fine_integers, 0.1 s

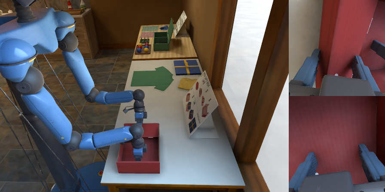R 467 -126 15, 1 0 -100, 0 -100 0, 80. L 460 62 69, 0 -36 -93, 0 -93 36, 62. Base. Camera 591 -883 974, -8 82 -56, 100 5 -6
46667,-12610,1485,31413,21,153,8028,45985,6187,6892,27684,3,53,6192,0,0,0

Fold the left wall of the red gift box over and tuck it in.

46398,-12589,363,31416,38,66,8041,46343,5885,6763,27732,84,13,6158,-5,-14,-3
